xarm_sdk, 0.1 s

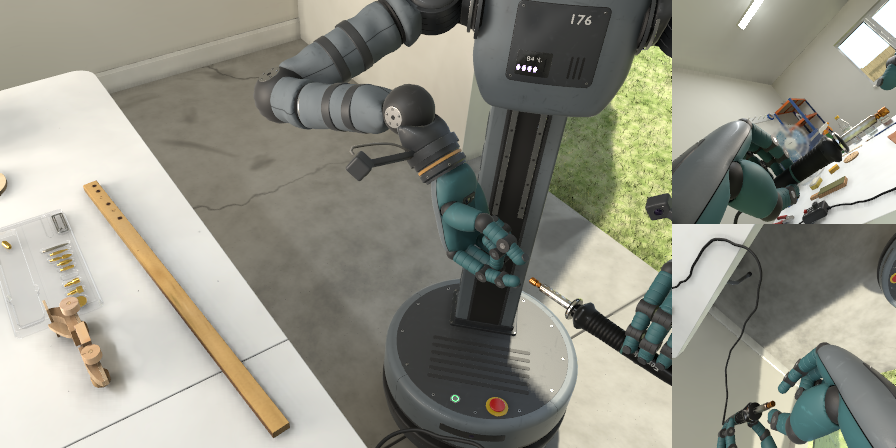R 486 -32 213, 61 79 -1, -1 -1 -100, 10, tips 14 29 125, 15 65 125, 6 43 74, -10 40 66, -22 39 59. L 576 96 219, 69 -44 -57, -45 37 -82, 15, tips 14 -30 124, 20 -60 125, 4 -60 125, -12 -59 121, -28 -57 109. Camera 1064 -104 771, -73 -17 -67, -22 98 0
right.set_servo_cartesian([485.8, -32.4, 213.4, -90.6, 0.0, -37.6])
right.set_gripper_position(92)
right.move_thumb(14.5, 28.6, 124.8)
right.move_index(15.1, 64.7, 125.4)
right.move_middle(6.0, 43.1, 74.2)
right.move_ring(-9.7, 40.3, 66.1)
right.move_little(-21.5, 38.5, 59.3)
left.set_servo_cartesian([576.2, 95.6, 218.5, -125.1, 3.3, -124.6])
left.set_gripper_position(137)
left.move_thumb(14.3, -29.9, 124.1)
left.move_index(20.4, -60.3, 125.4)
left.move_middle(4.0, -60.4, 125.4)
left.move_ring(-12.1, -59.1, 121.4)
left.move_little(-27.7, -57.4, 109.3)

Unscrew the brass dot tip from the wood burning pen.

right.set_servo_cartesian([484.8, -31.7, 214.0, -90.3, 26.4, -37.5])
right.move_thumb(14.6, 28.7, 123.9)
right.move_index(14.4, 64.6, 125.4)
right.move_middle(5.9, 43.3, 74.4)
right.move_ring(-9.7, 40.3, 66.2)
right.move_little(-21.3, 38.6, 59.4)
left.set_servo_cartesian([575.9, 95.6, 219.0, -125.1, 3.2, -124.6])
left.set_gripper_position(7)
left.move_thumb(16.0, -49.0, 118.0)
left.move_index(20.0, -48.7, 121.4)
left.move_middle(4.4, -54.9, 123.1)
left.move_ring(-12.3, -57.1, 121.1)
